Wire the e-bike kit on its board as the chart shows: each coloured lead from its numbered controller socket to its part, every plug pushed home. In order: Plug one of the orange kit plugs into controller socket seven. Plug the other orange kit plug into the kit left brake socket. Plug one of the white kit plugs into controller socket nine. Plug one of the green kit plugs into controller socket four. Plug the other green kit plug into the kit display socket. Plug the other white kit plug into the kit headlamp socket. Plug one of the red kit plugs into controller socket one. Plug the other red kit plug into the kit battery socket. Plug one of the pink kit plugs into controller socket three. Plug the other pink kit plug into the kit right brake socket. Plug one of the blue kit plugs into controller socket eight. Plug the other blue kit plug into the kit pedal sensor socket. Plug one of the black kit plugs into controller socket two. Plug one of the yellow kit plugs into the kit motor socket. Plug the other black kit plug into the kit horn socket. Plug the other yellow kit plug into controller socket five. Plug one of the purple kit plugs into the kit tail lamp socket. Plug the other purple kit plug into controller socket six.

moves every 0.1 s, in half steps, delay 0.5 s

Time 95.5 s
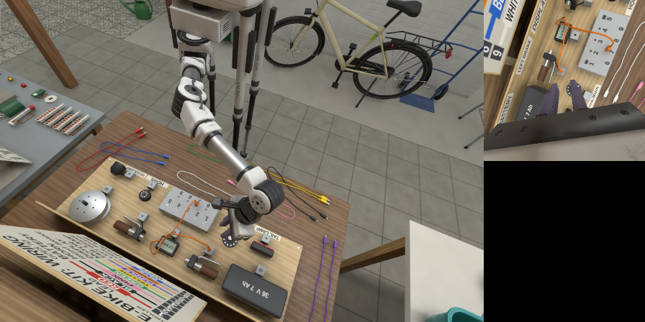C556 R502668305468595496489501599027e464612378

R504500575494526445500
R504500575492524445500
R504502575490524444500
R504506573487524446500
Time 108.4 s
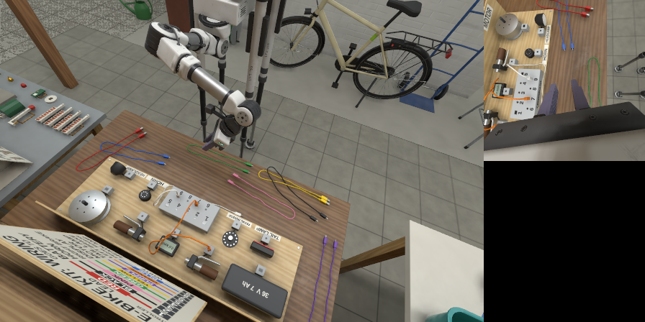C556 R481662376443582508515500599027e444597426

R538480525498502479500
R555472537494504462500
R565474541491506449500
R568482544489508440500
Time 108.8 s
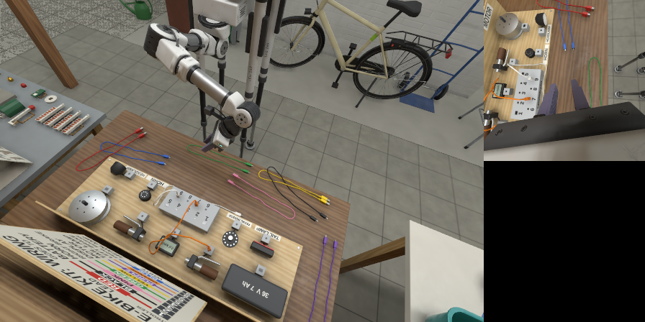C556 R481662376443582509515500599027e444597426

R566498543489508438500
R557524537487508438500
R548548531487508438500
R538564525487508438500
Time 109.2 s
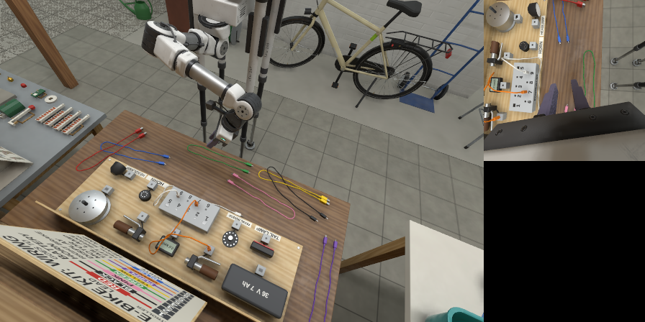C556 R489658381458591507517500599027e438596430

R530570521485508437500
R525572518485508439500
R523574517483508439500
R521576517483508439500
